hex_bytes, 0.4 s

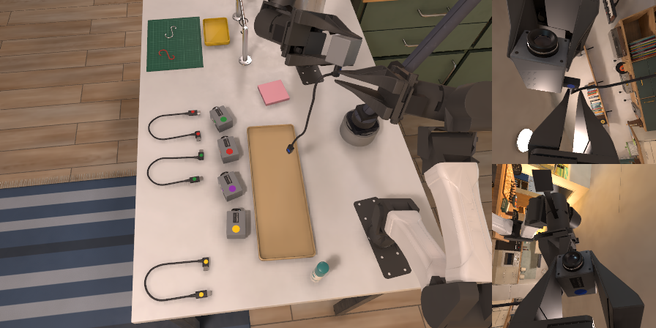R 194 474 500, 62 -31 -72, 19 -83 52, 45. L 171 477 437, -98 -11 15, -17 83 -53, 14. Camera 859, 1 87 49, 100 -1 0

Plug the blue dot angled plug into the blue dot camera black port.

7ED7E08078117F57F88B286598F6A476996584BD1A
